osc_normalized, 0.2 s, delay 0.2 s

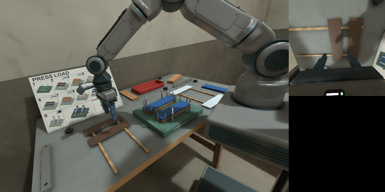R 535 351 97, -1 0 -100, 99 -16 -1, 66. Base. Camera 61 612 404, 63 -65 -42, -75 -66 -10

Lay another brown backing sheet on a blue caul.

[-0.002, -0.001, -0.071, 0.000, 0.000, 0.000, -0.20, 0.000, 0.000, 0.000]
